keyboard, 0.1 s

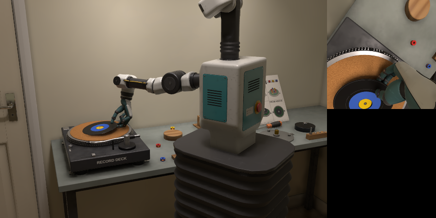R -254 586 1693, -72 62 -31, 62 77 12, 10, tips 14 35 124, 26 61 126, 5 59 125, -10 42 57, -21 40 52. Base. Camera 716, 0 29 96, 100 1 0

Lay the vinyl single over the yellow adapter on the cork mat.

> z6 thumb 0 1 0 middle 1 1 -1 ring 0 -1 0
